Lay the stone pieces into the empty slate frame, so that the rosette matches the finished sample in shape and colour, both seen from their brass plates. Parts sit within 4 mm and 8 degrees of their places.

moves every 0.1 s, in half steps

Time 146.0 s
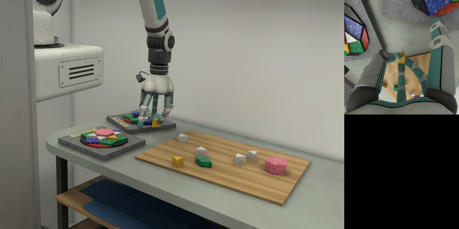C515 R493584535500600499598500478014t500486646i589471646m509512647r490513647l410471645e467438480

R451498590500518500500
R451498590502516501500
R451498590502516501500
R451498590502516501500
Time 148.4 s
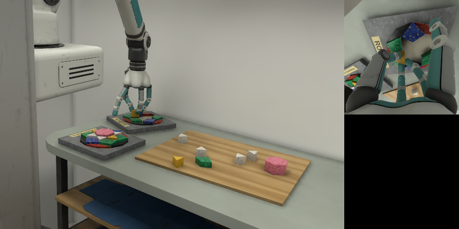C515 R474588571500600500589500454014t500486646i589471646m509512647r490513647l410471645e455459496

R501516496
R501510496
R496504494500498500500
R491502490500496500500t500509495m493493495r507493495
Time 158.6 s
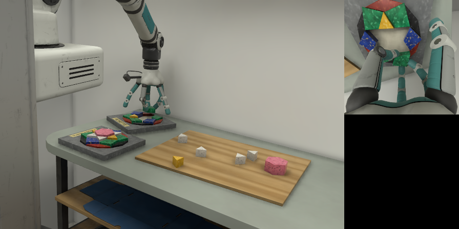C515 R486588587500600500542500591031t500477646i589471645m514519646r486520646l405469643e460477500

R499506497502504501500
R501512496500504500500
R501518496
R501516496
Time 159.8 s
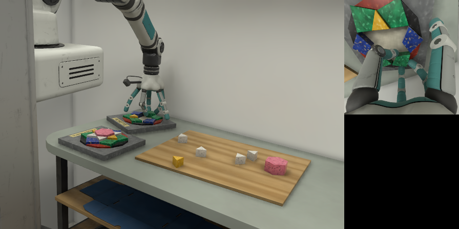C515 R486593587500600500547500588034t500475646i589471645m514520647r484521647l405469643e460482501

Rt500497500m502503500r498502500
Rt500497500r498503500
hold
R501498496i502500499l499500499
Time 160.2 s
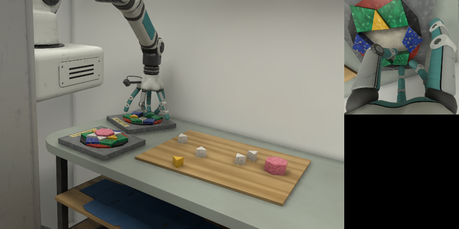C515 R486593587500600500547500588040t500472646i589471645m516523647r483524647l405469643e460482501

R502498494i504499498l497499498
Rt500499500i513496492m501501500r501500500l490497493
Ri513496492l489496492
Ri512496492r500499500l491497493
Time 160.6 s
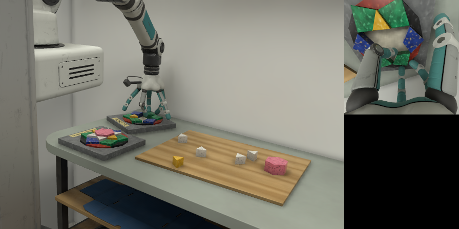C515 R487593587500600500547500588042t500472646i598468640m517524647r483524647l398467638e460482501

Ri509497493l493498494
R501488496500496500500t500499501i508497494l494498495
R501474496500488500500i507498495l495498496
R508454490500480500500t500502500i506498495m498497500r502497500l496498496
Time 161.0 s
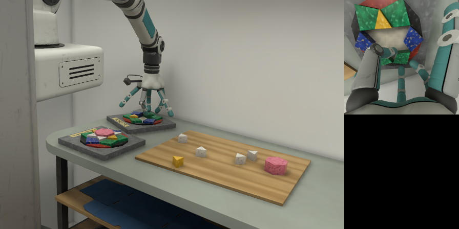C515 R487591587500600500543500590043t500471647i609464632m517524647r482523647l389464631e460480501

R521440474500474500500t500505500m497496500r503496500l498499498
R539444455500470500500t500505500m497496500r503496500
R556464436500468500500t500505500m497496500r504496500
R566482425500468500500t500501499m499498499r502499499
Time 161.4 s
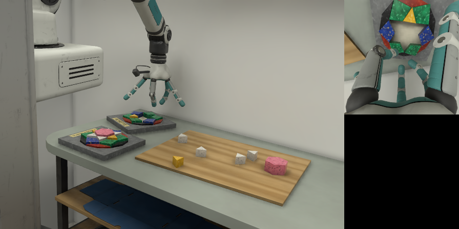C515 R495581578500600500522500598033t500476647i609464633m514520647r485520647l390464632e464465496

R571492421500468500500t500506498i502500498m497495498r504496498l499500499
R571498421500468500500t500500501i504499496m500499500r500499500l497500498
R571498421500468500500t500504499i503499497m498497499r502496499l498500498
R571498421498468499500t500507496i501500499m496494497r504494497l501500501
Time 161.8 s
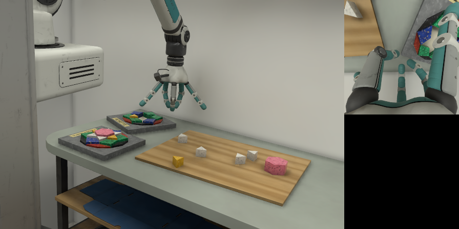C515 R508580564500600501501499600027t500478646i608465633m513517646r488517646l389464631e472456488

R572498423498468499500t500500501i502499498m500500501r500500501l498499498
R572498423500468500500t500497502
R570498422500468500500i502499498
R570498422498468499500i504499497
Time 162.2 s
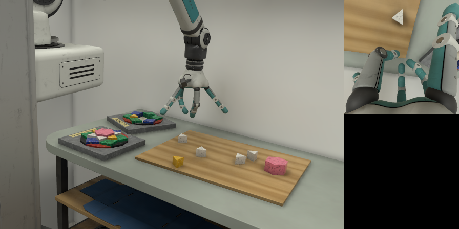C515 R525580545500600501474499596025t500479647i607465634m512517646r488516647l388463630e480451481

R570498422498468499500
R571498421500468500500
R570498422500468500500i504499496
R570498422498468499500
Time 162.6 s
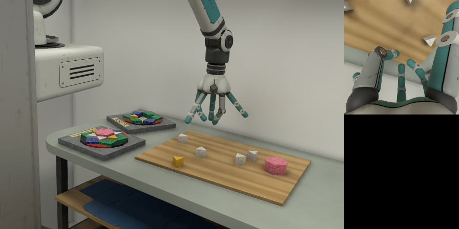C515 R539580530499600501454499589026t500478647i610464631m512517647r488517647l388463630e489449473

R568498422498468499500i502499498
R568498422500468500500
R570498422501468498500
R566498425501468498500
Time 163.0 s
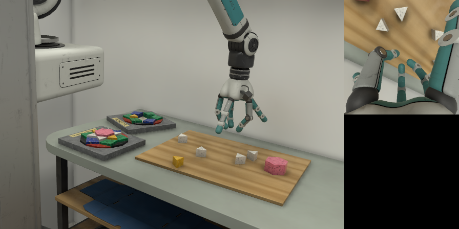C515 R557580511500600500431499573027t500478647i613463629m512517647r488517647l388463630e496450464

R562500430498468499500
R551502443498470499500
R535504460500476500500
R518504477500484500500
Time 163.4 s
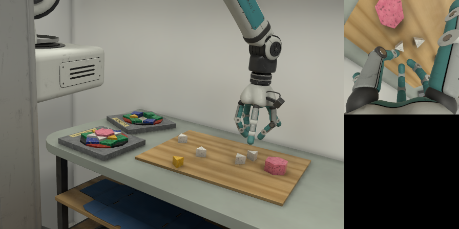C515 R568581499499600500417499556027t500478647i613463629m512517647r488517647l388463630e502452458

R506500490
hold
hold
hold
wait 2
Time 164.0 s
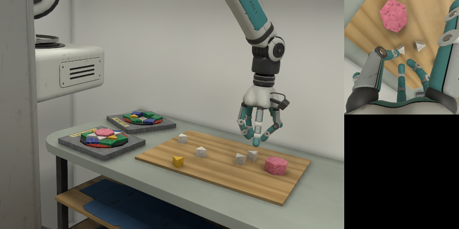C515 R569581498499600500415499553027t500478647i613463629m512517647r488517647l388463630e503453457

R496498500
R495498502
hold
hold
hold
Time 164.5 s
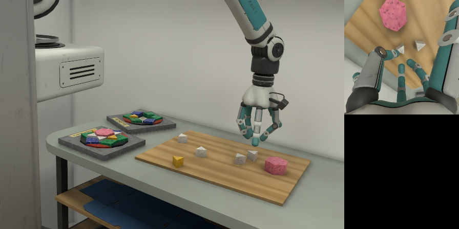C515 R569581498499600500415500553027t500478647i613463629m512517647r488517647l388463630e502452458

R499522497501500498500
R498544499
R496552499
R498544499t500502500m499498500r501498500
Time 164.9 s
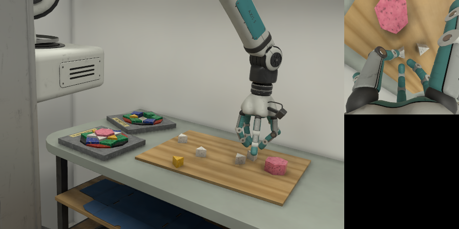C515 R569589498500600500415500553027t500478647i613463629m512517647r488517647l388463630e504457459

R498530499t500506500m497496500r503496500
R498514499
R498504499t500506500m497495500r504495500
Rt500506500m496495500r504495500
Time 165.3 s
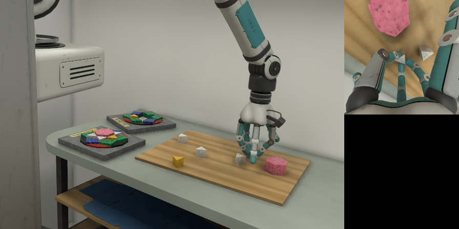C515 R569594498500600500415500553018t500483647i613463629m510514647r490514647l388463630e505461460

Rt500503499m498498499r502498499
Rt500507495i497501502m495495495r504495495l501501501
Rt500512492i494502505m493491493r507491493l505502504
Rt500513492i494502505m492490493r508490493l508502506
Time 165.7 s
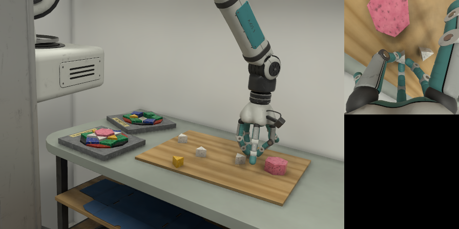C515 R569594498500600500415500553015t500485647i611464631m510513647r490512647l389464631e505461460

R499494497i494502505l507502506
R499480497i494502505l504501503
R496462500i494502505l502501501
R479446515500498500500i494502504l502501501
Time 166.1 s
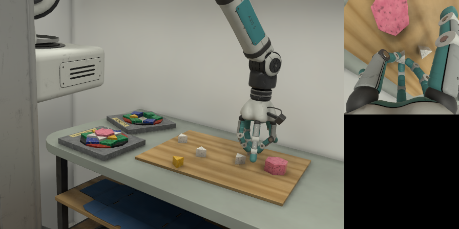C515 R569590498500600500415500553014t500485646i603466637m510512647r491512647l399467639e504458459

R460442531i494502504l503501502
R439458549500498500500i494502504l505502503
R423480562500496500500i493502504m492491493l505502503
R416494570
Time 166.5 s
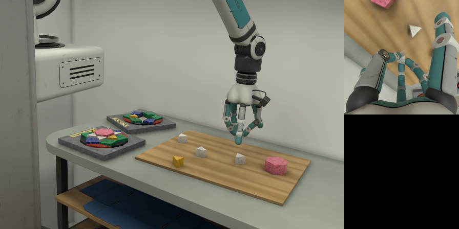C515 R559582506500600500415500552014t500485646i597468641m510512647r491512647l403468641e497449463

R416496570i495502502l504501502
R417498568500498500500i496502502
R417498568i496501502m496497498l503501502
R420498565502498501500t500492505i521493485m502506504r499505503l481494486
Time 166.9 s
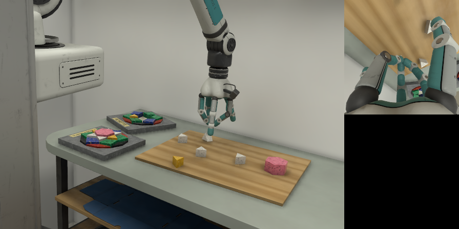C515 R541582522501600500414501550000t500494641i591471644m506506643r494506643l407470643e488447472

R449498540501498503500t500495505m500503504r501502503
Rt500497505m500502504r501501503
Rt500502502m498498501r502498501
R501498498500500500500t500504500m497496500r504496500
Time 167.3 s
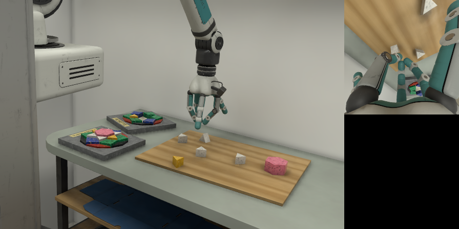C515 R532582529500600500413500549007t500489647i611464630m508510647r493509647l389464631e485447474

R498498499t500502500m497497500r504496502
R498498499500506500500t500495500m501503499r498504499
R501498498500516500500t500490500m503507499r496507498
R501498498500526500500t500488500m505510499r493511499
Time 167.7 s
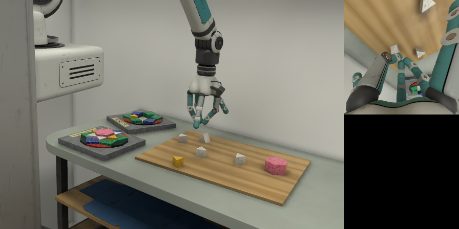C515 R532582529500600500415500552005t500489647i612463629m508508647r494507648l388464630e485447475

R501498498502532501500t500488500m507510500r493511499
R501498498503536499500t500489500m507509500r493510500
R503498499501538498500t500493500
R500498500500536500500
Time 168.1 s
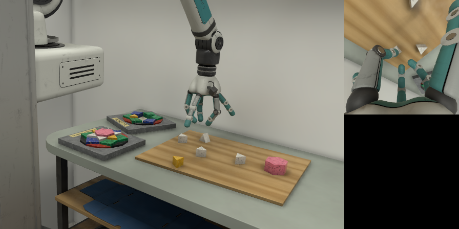C515 R532582530500600500433500574034t500474646i612463629m515520646r485520647l388464630e485447474

R500498500499536502500
R503498499500536500500
R503498499500536500500
R502498501500536500500
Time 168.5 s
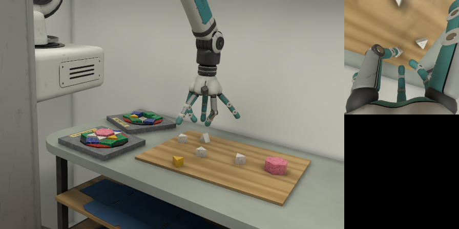C515 R533582530500600500453500588038t500473647i612463629m516521647r484522647l388464630e485447475

R502498501500538500500
R502500501500538500500
R503500499500536500500
R503500499500536500500
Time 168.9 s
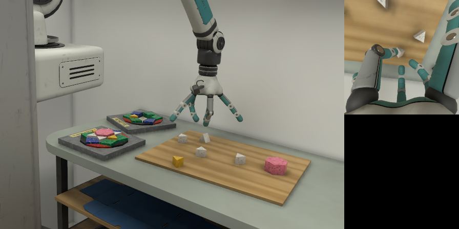C515 R533582530500600500480500598038t500473647i612463629m516522647r484522647l388464630e485448475

R502500501500536500500
R502500501500536500500
R503500499500536500500
R501500498500536500500
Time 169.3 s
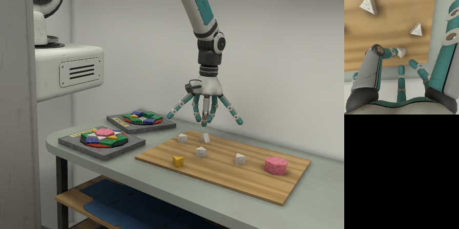C515 R534582531500600500511500599038t500473647i612463629m516522647r484522647l388464630e486449475

R500502500500536500500
R500500500501536498500
R501500498501536498500
R499500497502536501500
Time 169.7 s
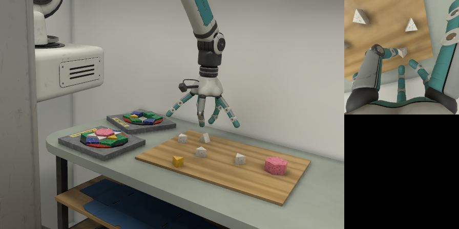C515 R534583531500600500538500592038t500473647i612463629m516522647r484522647l388464630e486449475

R499500497502536501500
R501500498500536500500
R500500500500536500500
R498500499500532500500
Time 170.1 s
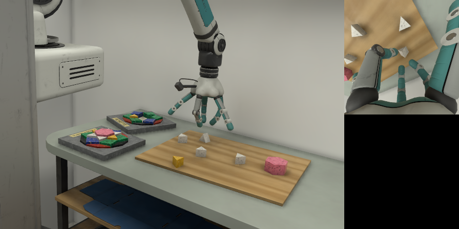C515 R534583531500600500562500578038t500473647i612463629m516522647r484522647l388464630e486450475

R499498497500526500500
R499498497500516500500
hold
hold
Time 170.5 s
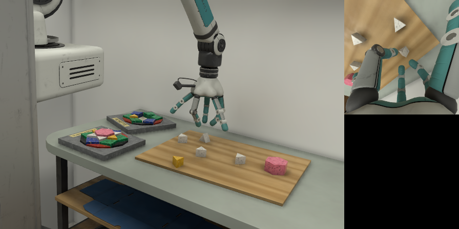C515 R534583531500600500572500570038t500473647i612463629m516522647r484522647l388464630e486450476

hold
hold
R501498498
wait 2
R509516506
R516536513
